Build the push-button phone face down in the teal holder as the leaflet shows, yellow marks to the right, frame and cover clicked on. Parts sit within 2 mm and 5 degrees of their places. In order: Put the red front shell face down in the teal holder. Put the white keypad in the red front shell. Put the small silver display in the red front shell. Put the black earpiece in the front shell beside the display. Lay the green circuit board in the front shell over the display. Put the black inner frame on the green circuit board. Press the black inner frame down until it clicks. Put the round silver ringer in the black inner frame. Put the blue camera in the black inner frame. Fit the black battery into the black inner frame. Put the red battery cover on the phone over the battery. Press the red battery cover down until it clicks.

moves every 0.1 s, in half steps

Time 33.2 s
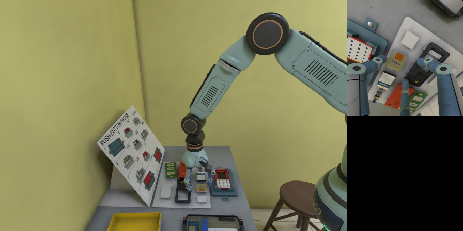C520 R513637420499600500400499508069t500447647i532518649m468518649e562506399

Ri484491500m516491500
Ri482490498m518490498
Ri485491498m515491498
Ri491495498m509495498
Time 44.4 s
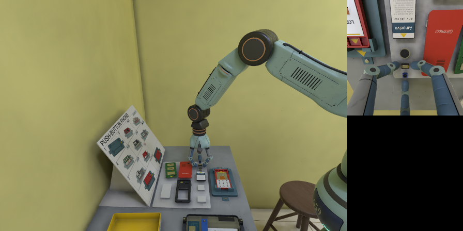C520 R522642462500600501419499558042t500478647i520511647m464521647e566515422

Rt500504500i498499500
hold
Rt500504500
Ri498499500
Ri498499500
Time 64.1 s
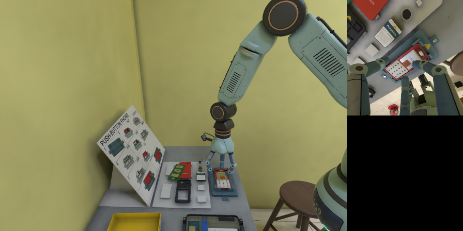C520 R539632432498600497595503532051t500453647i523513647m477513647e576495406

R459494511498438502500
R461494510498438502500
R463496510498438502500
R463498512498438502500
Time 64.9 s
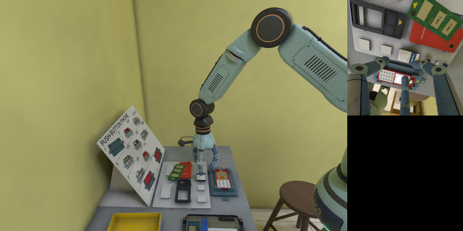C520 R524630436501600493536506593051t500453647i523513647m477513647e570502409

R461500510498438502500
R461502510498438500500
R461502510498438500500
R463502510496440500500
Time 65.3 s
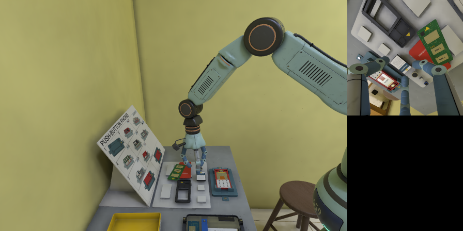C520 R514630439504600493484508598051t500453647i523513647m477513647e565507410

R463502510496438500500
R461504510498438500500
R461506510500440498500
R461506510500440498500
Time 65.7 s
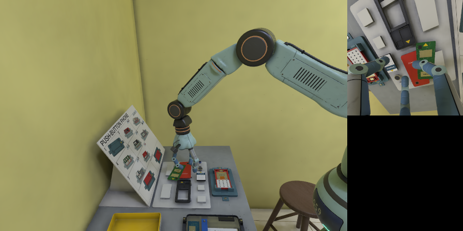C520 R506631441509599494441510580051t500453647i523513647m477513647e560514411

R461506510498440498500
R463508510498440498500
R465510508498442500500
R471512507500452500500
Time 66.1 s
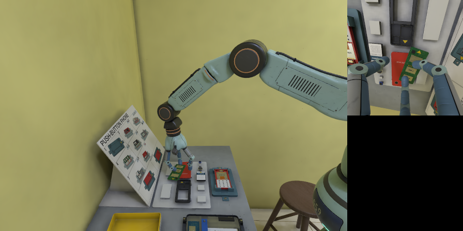C520 R498633444511599498413511547051t500453647i523513647m477513647e556522411

R477512507500462500500
R484512504500476500500
R492510501500488500500
R496506500500494500500
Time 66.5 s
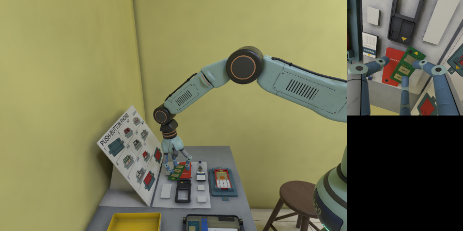C520 R495635445512599499406512533051t500453647i523513647m477513647e553527412

hold
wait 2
Rt500490500
hold
Rt500492500
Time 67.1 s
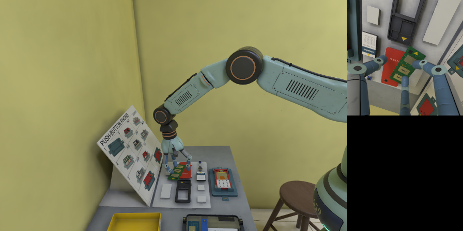C520 R495635445512599500406512532055t500446647i523513647m477513647e553527412

hold
hold
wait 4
R502508500
R502516502498502500500
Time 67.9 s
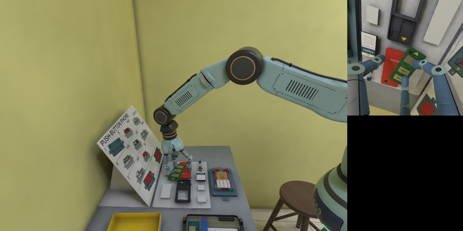C520 R495636445512599500406512532057t500444647i523513647m477513647e553527412

R502516502496502500500
R500514500
R500510500
R500506500
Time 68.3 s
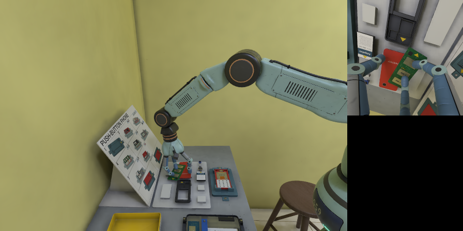C520 R495639445512599498406512533057t500444647i523513646m477513647e552529413

R498506502500496500500m500501500
R496506502498492500500
R494504505498488500500
R491504507500486500500i501502501
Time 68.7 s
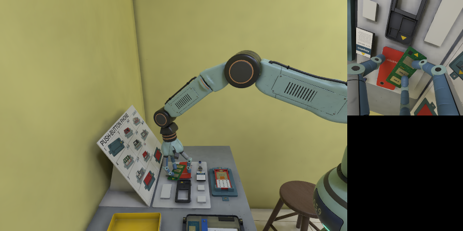C520 R495639445511599498405511528056t500444647i522512646m477512646e552530413

R491504507500484500500m499502501
R491504507500482500500
R489504509500482500500
R489504507500484498500
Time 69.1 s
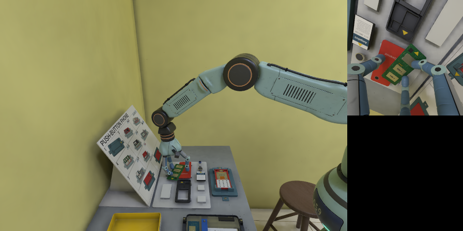C520 R492639447511599499402511514056t500444647i522512646m477514647e552532413

hold
hold
R500504502500500500500
hold
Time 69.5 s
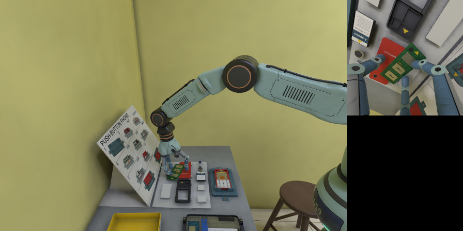C520 R492639447512599499401512512056t500444647i522512646m477514647e551534413

hold
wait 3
R504496500
R508488497
R521488492
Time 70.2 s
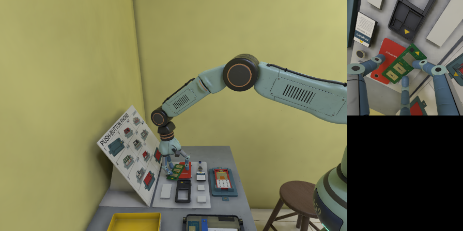C520 R493638447512599499401512512057t500444647i523513647m477514647e552532413

R535492486
R541496485
R539498488502498500500
R529500491
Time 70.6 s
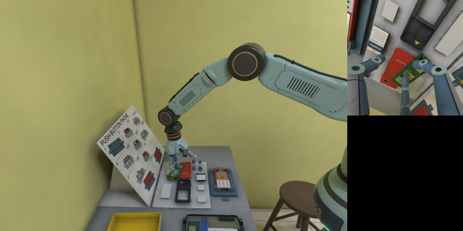C520 R500637444512599500401512511058t500444647i523514647m477514647e555523411

R519502492500500500500
R510502497
R504502500
R500500500
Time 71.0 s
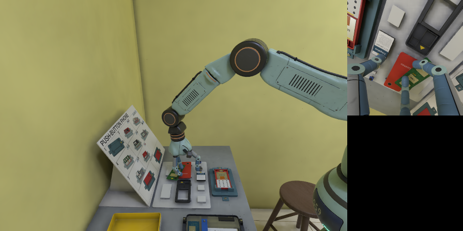C520 R503638443512599500401511511058t500444647i523514647m477514647e556521411

hold
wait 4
R500504498
R500506498498500500500
R498506498
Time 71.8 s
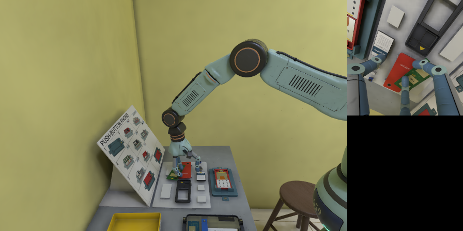C520 R503638443512599500401512511058t500444647i523514647m477514647e556522411

R498504500
R496504500
R494502503
R491500505
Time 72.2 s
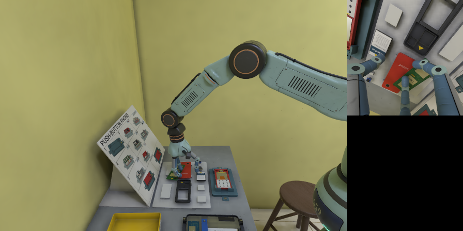C520 R502639443512599499401512511058t500444647i523514647m477514647e555523411

R489500505
R489500505
R487502508
R485502508
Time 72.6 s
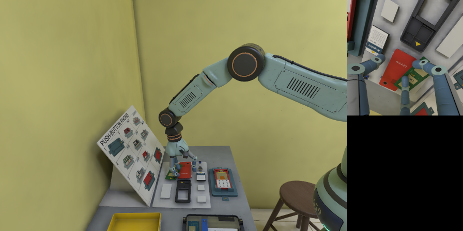C520 R499639444511599499401511511058t500444647i523514647m477514647e554525412

R487502508
R487500508
R485502508
R487502506
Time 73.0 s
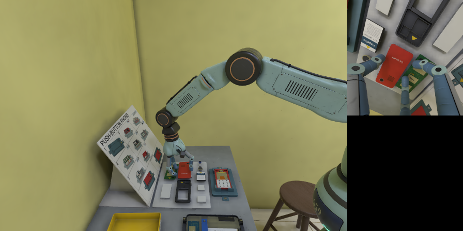C520 R496639446512599499401512511058t500444647i523514647m477514647e553529413

R487500506
R491500505
R492502503
hold
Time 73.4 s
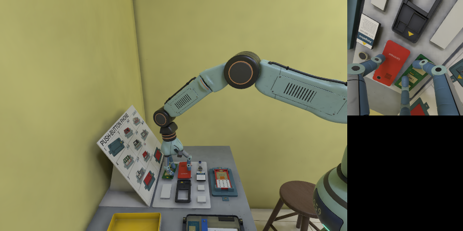C520 R494639447512599499401512511057t500444647i523514647m477514647e552531413

hold
hold
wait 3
R500494502
R496488502500502500500
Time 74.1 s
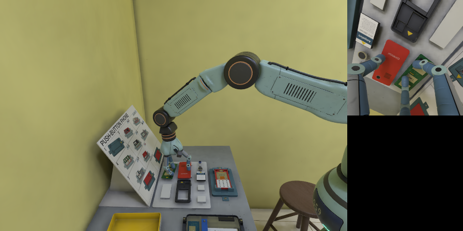C520 R494639447511599499401511511057t500444647i523514647m477514647e552531413

R483486508501504506500
R472490515501508510500
R466494520501510512500
R466498518502510514500
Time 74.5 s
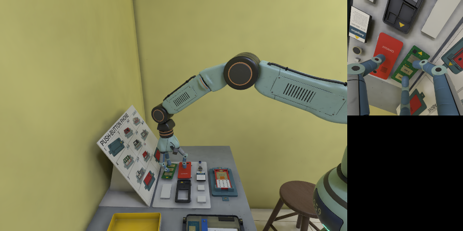C520 R490636450507600500401507516058t500444647i523514647m477514647e552532414

R473500513501508512500
R485502508501504506500
R492502503
R498502500500500502500
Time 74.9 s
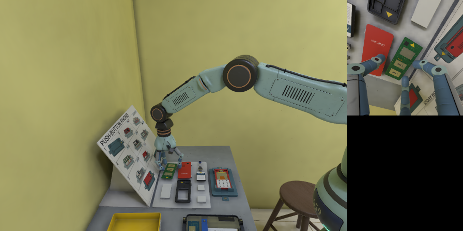C520 R485636452500600500402500520058t500444647i523514647m477514647e552534415

hold
hold
hold
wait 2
R494508501
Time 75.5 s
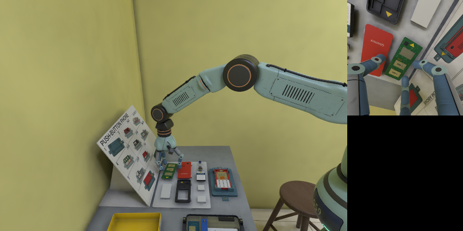C520 R484637452499600500402499520058t500444647i523514647m477514647e552533415

R488514501
R484518502
R484516502
R490512501
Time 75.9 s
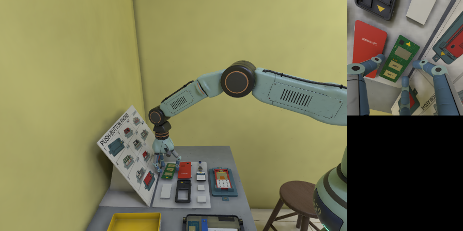C520 R482640453500600500402500520058t500444647i523514647m477514647e550539416

hold
R496502500
R492500501
R492500501
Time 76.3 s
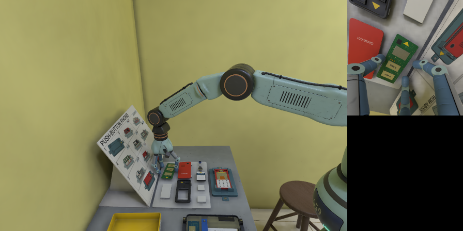C520 R480641453500600500402500520058t500444647i523514647m477514647e550541416

hold
R504502500
R508502499
R506504499
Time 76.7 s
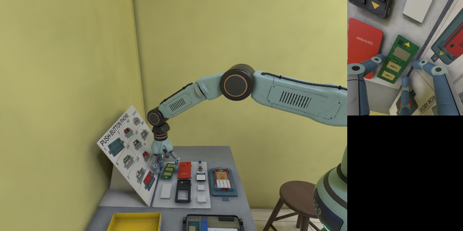C520 R481641453500600500402499520058t500444647i523514647m477514647e550540416

R502506500
R500506500
R500504500
R500502500
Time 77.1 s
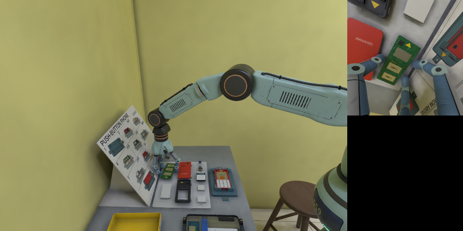C520 R481642453499600500402499520058t500444647i523514647m477514647e550541416

hold
hold
Rt500504500
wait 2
Rt500504500
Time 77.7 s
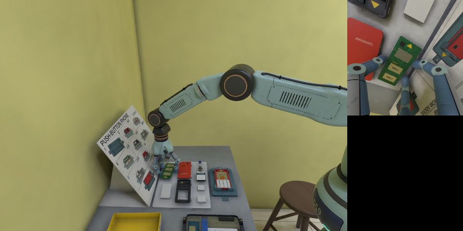C520 R481642453499600500402499520055t500447647i523514647m477514647e550541416

hold
Rt500504500
Rt500504500
hold
Rt500504500
hold
Rt500504500
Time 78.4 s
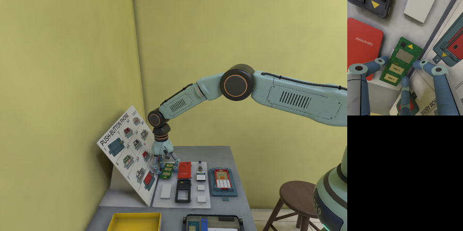C520 R481642453499600500402499520053t500452647i523514647m477515647e550541416

Ri500499500
hold
R500490500
R500478500500502500500
R510472497500514500500
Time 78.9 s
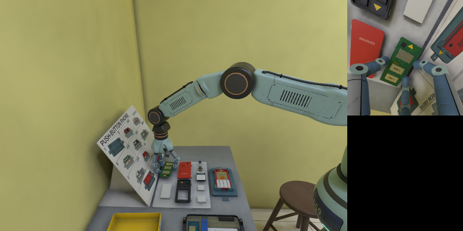C520 R481639453499600500402499522053t500453647i523515647m477515647e550539416

R521470494500526500500
R529474491500540500500
R537480488500550498500
R541484485500552498500
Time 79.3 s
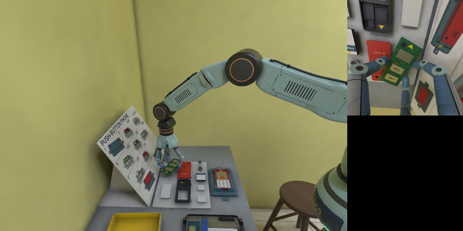C520 R488634450500600500414500552053t500453647i523515647m477515647e553529414

R539488486500550498500
R537492488500552500500
R539492488500554500500
R541492487500554498500
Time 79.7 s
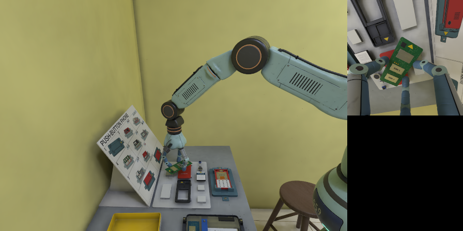C520 R496632447500600500441500581053t500453647i523515647m477515647e557520412

R541494487500552498500
R539496488500552500500
R539496488500550500500
R539496488500550498500
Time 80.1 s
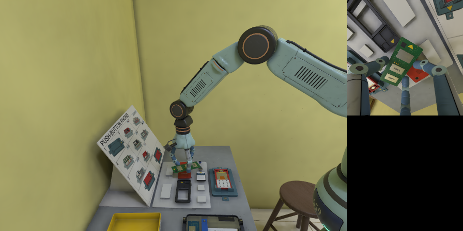C520 R505631444500600500476500597053t500453647i523515647m477515647e561513411

R539496488500552498500
R539498488500554500500
R539498488500554500500
R539498486500552500500
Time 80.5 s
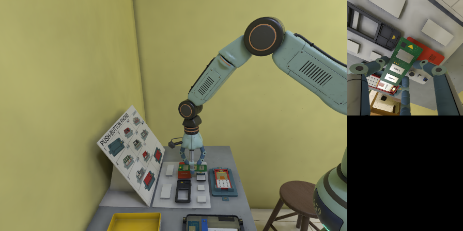C520 R514631441500600500516500599053t500453647i523515647m477515647e565507409

R539500486500552500500
R539500488500552500500
R539500488500552498500
R541500485500552498500
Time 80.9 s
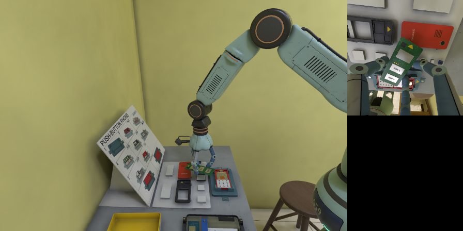C520 R522631438500600500554500584053t500453647i523515647m477515647e569502408

R539500488500550500500
R539500488500552500500
R541502487500554500500
R539504488500552500500
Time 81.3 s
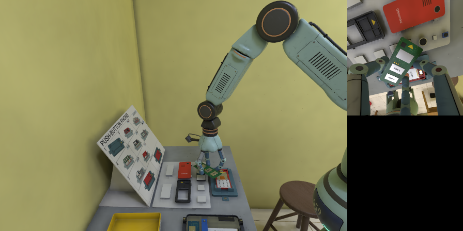C520 R530631436499600500579501561053t500453647i523515647m477515647e572498406

R539504486500550500500
R539504486500552500500
R539506488500552500500
R539508488500552498500
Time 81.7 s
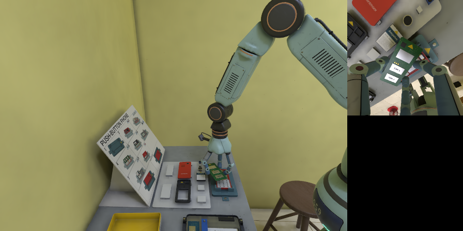C520 R539632432499600500598501521053t500453647i523515647m477515647e575495406

R537510488502550498500
R529510491502540500500
R523512491500532500500
R515514494500520500500
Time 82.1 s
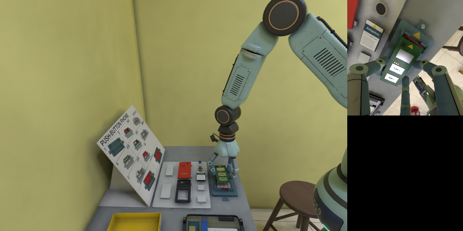C520 R545635430499600501600501493053t500453647i523515647m477515647e576494405

R506516497500508500500
R502510500
hold
hold
hold
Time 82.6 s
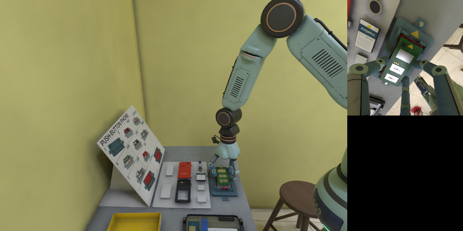C520 R546637430499600501600501491053t500453647i523515647m477515647e575496406

hold
hold
hold
R500502500
R498504500500502500500
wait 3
Rt500501500i500499500
R500502500t500499500i499500500m501500500
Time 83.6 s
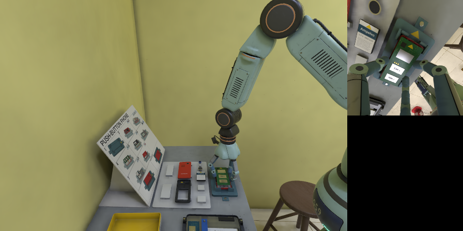C520 R545637430499600501600501490053t500453647i523515647m477515647e575496406

Rt500498500i502501500m498501500
R500498500t500496500i504502500m496502500
R500488500t500490500i515508500m485508500
R502480500i519510499m481510499
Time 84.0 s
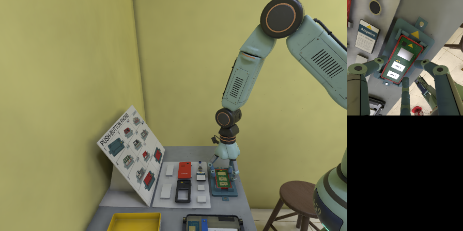C520 R545636430499600501600501490062t500448647i528517647m472518647e575495406

R502486500t500496499
Rt500504499m491504499
R500500500t500507500
hold
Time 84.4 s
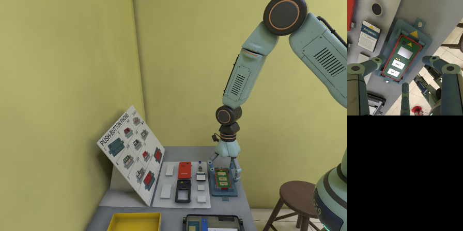C520 R546634430499600501600501490087t500445646i543525647m457525647e577494405

hold
Rt500501500
hold
hold
R496492498500496498500t500488500i511506500m489506500
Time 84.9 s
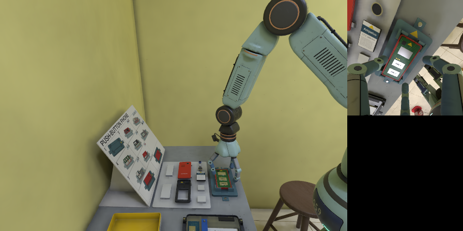C520 R546634430499600501600501491085t500449647i544526646m457525646e577494405

R494486499500490498500
R488486497500476500500
R479490494500464500500
R471492491500452500500
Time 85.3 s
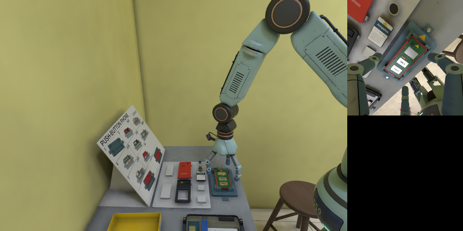C520 R543632430500600501600500507108t500438647i554531647m447531647e577493404

R467494492498442500500
R467494492498440500500
R467496490500440500500
R465498490500438500500
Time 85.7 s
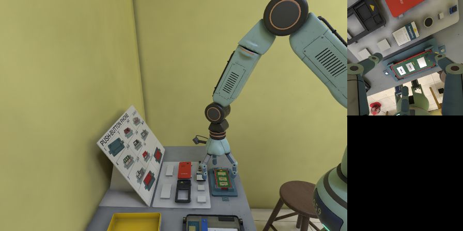C520 R535630427500600501584500554109t500438647i554532646m446531647e575494402

R467498492498438500500
R467498492498438500500
R465498490500438502500
R465500490500438502500
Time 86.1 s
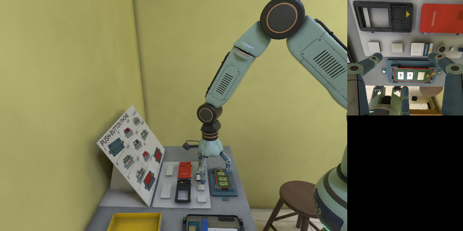C520 R527630425500600500550500587109t500438647i554532646m446531647e572496401

R465500490500438500500
R467502492500440500500
R467502492498438500500
R467502490498438500500
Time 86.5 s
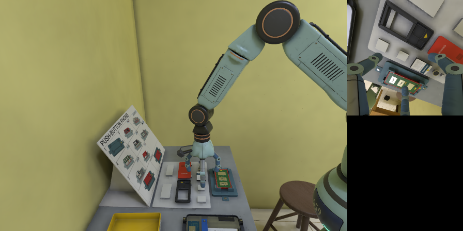C520 R520630423500600500506500600109t500438647i554532646m446531647e569499400

R465500490500440500500
R465502492500440500500
R467504492500438500500
R467504490500438500500
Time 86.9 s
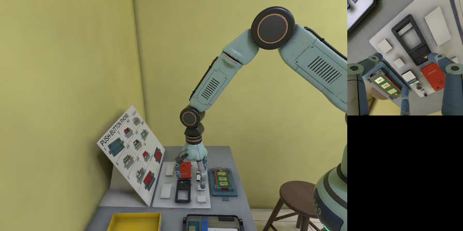C520 R512631421500600500460500592109t500438647i554532646m446531647e565502399

R465502490500440502500
R465504490498438500500
R467506492500438500500
R467508492500438500500
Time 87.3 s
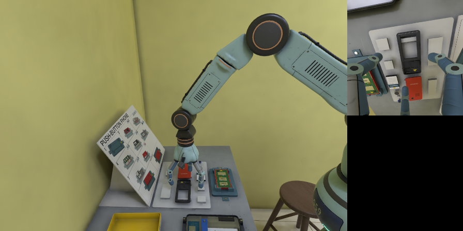C520 R505632419500600501423500564109t500438647i554532646m446531647e562506398

R467508492500440500500
R467510490500440502500
R469512489498442502500
R473514493498450500500
